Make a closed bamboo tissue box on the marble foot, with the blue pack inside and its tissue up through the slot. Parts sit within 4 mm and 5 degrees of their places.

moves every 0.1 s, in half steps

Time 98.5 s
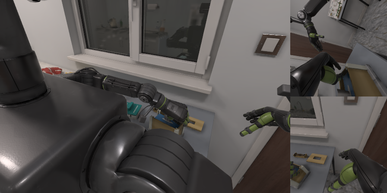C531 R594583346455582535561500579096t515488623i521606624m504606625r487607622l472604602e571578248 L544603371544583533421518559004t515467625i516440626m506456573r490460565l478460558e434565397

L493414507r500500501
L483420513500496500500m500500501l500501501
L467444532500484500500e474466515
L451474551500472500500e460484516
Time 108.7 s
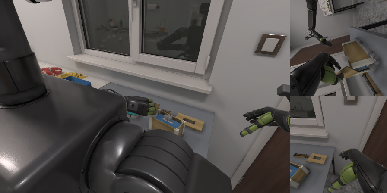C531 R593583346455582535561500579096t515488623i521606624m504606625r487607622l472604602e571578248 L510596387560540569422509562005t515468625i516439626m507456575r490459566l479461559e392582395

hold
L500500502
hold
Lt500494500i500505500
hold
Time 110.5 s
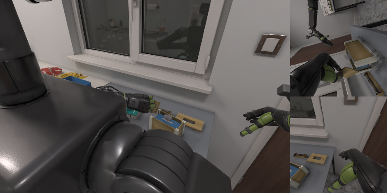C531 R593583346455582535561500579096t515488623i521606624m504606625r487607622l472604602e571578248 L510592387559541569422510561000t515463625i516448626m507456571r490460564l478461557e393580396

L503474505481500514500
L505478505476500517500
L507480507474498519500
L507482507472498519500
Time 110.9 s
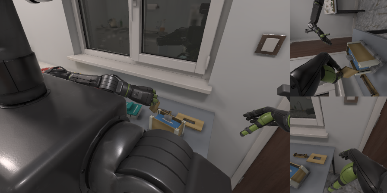C531 R594583346455582535561500579096t515488623i521606624m504606625r487607622l472604602e571578248 L512588388552560560420510559000t515463625i516448626m507456571r490460563l479460557e397568401

L507482507474500519500
L507482507474500519500
L506482509474498519500
L506486509474498519500
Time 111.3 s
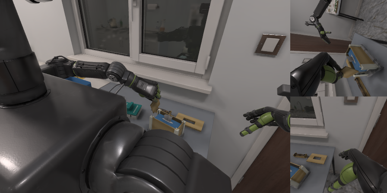C531 R594583346455582535561500579096t515488623i521606624m504606625r487607622l472604602e571578248 L513585390542578547418511556000t515463625i516448626m507456571r490460563l479460557e402557404

L506490509472498519500
L508492510472498519500
L508492510474498519500
L508494510474498517500
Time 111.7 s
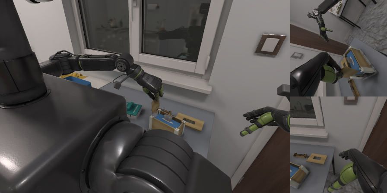C531 R594583346455582535561500579096t515488623i521606624m504606625r487607622l472604602e571578248 L515585391530591530416510553000t515463625i516448626m507456571r490460563l479460557e407551404

L510494512474498517500
L510494512474500519500
L508494510476500517500
L503496505486498509500
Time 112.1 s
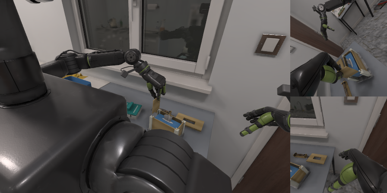C531 R594583346455582535561500579096t515488623i521606624m504606625r487607622l472604602e571578248 L517584393518598513414509550000t515463625i516448626m507456571r490460563l479460557e415551404

L500498502495498503500
hold
hold
L496510497500508500500
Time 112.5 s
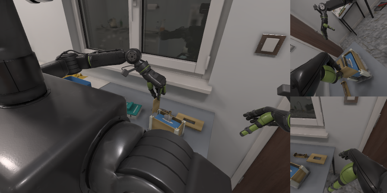C531 R593583346455582535561500579096t515488623i521606624m504606625r487607622l472604602e571578248 L517584393517598512414509550000t515463625i516448626m507456571r490460563l479460557e415551404

L497520495500514500500
L498514498500510498500
Le500500500
L496498499
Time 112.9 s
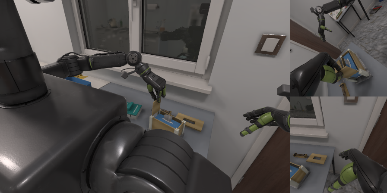C531 R594583346455582535561500579096t515488623i521606624m504606625r487607622l472604602e571578248 L517587393518598511417509556000t515463625i516448626m507456571r490460563l479460557e416553404

L496498499500500500500
hold
hold
L496498499
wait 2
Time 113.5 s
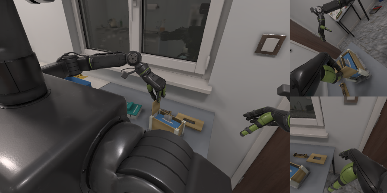C531 R594583346455582535561500579096t515488623i521606624m504606625r487607622l472604602e571578248 L517587393518598510417509556000t515463625i516448626m507456571r490460563l479460557e416553404

L498502500
L498506500
L496508497
L496506497
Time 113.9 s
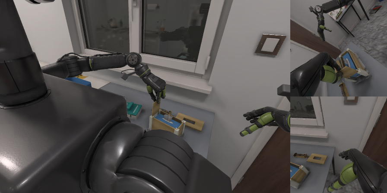C531 R594583346455582535561500579096t515488623i521606624m504606625r487607622l472604602e571578248 L517589393518598510417509556000t515463625i516448626m507456571r490460563l479460557e415554404

hold
L498498500
hold
hold
L498520500500502500500
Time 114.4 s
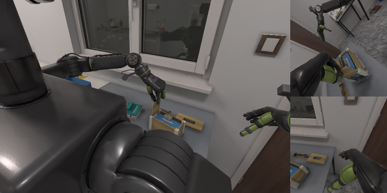C531 R594583346455582535561500579096t515488623i521606624m504606625r487607622l472604602e571578248 L517589393518598510417509556000t515463625i516448626m507456571r490460563l479460557e415554404

L498544502498502500500
L496560501
L496560499e499528496
L496550499
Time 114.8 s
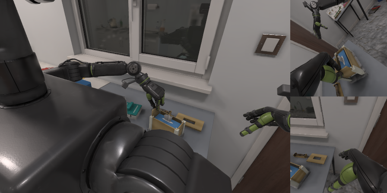C531 R594583346455582535561500579096t515488623i521606624m504606625r487607622l472604602e571578248 L517601393518598509418510556000t515463625i516448626m507456571r490460563l479460557e415560403

L496536499t501496499
L496518499t500499500
L496504501t500501500
L493498503t500503500i499497501
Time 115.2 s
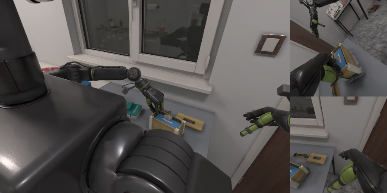C531 R594583346455582535561500579096t515488623i521606624m504606625r487607622l472604602e571578248 L517606393518598509418510556000t515464625i516448626m507456571r490460563l479460557e415563402

Lt500505500i499494501
Lt500505500i498487501m500500502r500500501l500501501
Lt500501500i499487500r500500502l500500502
Li499491497m500500503l500500502
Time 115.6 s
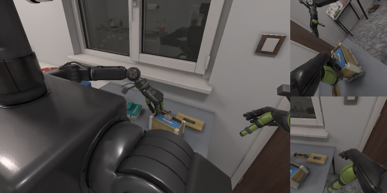C531 R593583346455582535561500579096t515488623i521606624m504606625r487607622l472604602e571578248 L516606394518598509418510556006t515469625i515438628m507456572r490460564l479461558e414563402

Li500500497r500500502l500500502
Li500503499
Li500503501
hold
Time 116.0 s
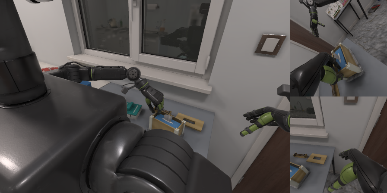C531 R594583346455582535561500579096t515488623i521606624m504606625r487607622l472604602e571578248 L516606394518598509418510556005t515467625i515438626m507456574r490460566l479461559e414563402

hold
Rm500498500 Li500501500
Ri498500500m500481499r500489501l500498501
Ri496500500m500456485r500458494l502476507
Ri495500500m502445462r502437467l506446496
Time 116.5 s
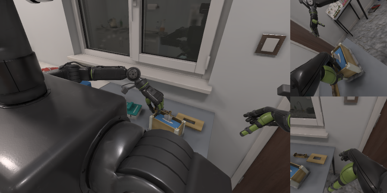C531 R594583346455582535561500579092t515488623i519606624m504584623r487590622l472598605e571578248 L516606394518598509418510556004t515467625i515440626m507456574r490460566l479461559e414563402

Rm502459456r503449448l507439468
Ri498500500m502482469l505461455
Rl501489465
Rm500499494l500501484
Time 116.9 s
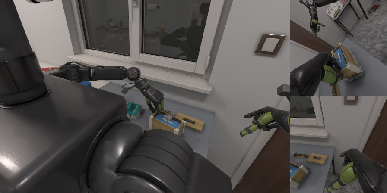C531 R594583346455582535561500579071t515488623i516605624m506544579r490539571l479538566e571578248 L516606394518598509418510556004t515467625i515440626m507456574r490460566l479461559e414563402

Rm500500495r500501495l500501494
R487502524l501500497 L498476500
R469508561498496498500 L498442500
R458512583497494495500 L491424504
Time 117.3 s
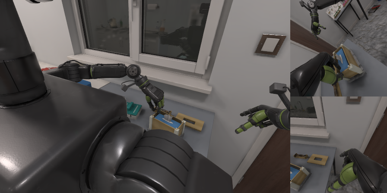C531 R591584352454582534560500580072t515488623i515606624m506544574r490540567l479539560e574575251 L516600393518598509418510556004t515467625i515440626m507456574r490460566l479461559e414560403

R455512587499496496500e528476551 L482428509498496500500
R455512587499496496500e518512571 L469444514492490500500e472470506
R455514589499496496500e508538589 L453462519484482501500
R454514593499496496500 L441478527480476500500
